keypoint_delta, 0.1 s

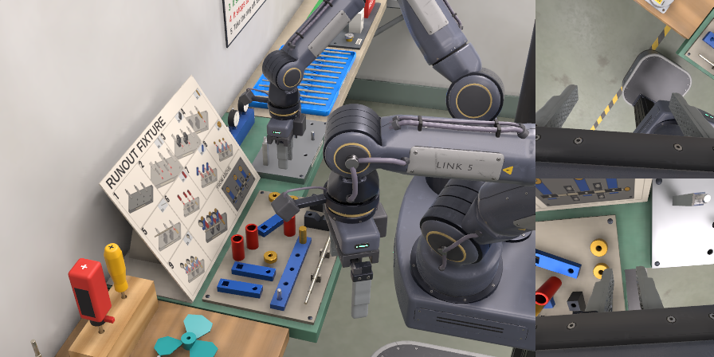R 4 874 1253, 0 100 0, 30 0 95, 26. L 83 665 666, 0 100 0, -15 0 99, 110. Base. Camera 1775, -2 59 80, 100 4 0

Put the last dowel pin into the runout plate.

R498501445498501496501501504 L500500500500500500500500500 B500500500
